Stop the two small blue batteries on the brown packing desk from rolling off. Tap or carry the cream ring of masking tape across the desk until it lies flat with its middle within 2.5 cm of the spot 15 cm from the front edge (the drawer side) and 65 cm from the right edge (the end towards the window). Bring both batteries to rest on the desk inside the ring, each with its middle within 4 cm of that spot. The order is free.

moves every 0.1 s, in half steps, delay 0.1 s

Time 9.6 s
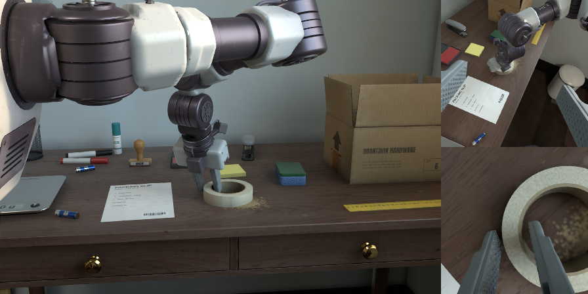C515 R494593491516591538593499463031e530501439 L428490444579550535536508407104e316464438

R475446510 L487490495
R450444520e455454541 L481486495
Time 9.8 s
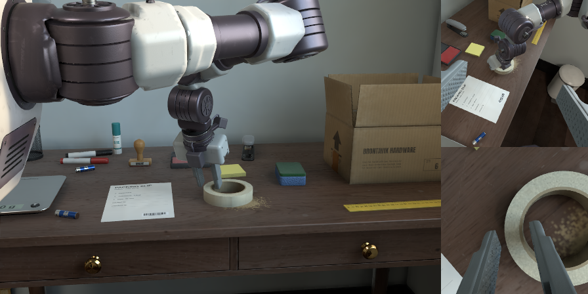C515 R494591491516591538593499463033e530500438 L428490444579550535536508407104e315464438

R424460532503502499500e428448563 L474484495
R410480541 L469482497
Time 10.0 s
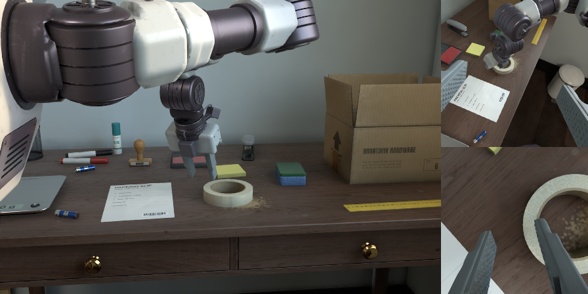C515 R488584494516591538593500463043e527496442 L426489443579550535536508407104e313464437

R400496544501504498500 L467480496
R398500545500504500500e389476570 L468478494
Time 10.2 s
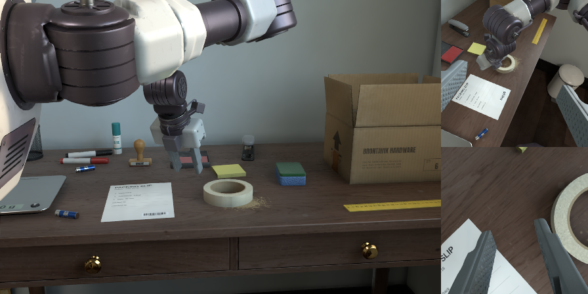C515 R479583499517591539592499462043e518492449 L422487443579550535536508407104e310465435

R400500544502504501500e386478560 L467478492
R402496547504504500500 L467476492
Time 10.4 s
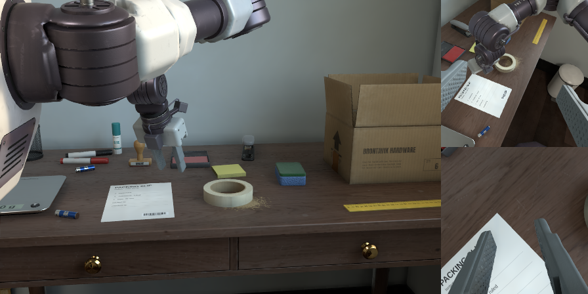C515 R469583504517591538592499460043e508490456 L419485443580550534536508407104e307465433

R401500542503504499500 L466478494
R398500543503504499500 L470480495
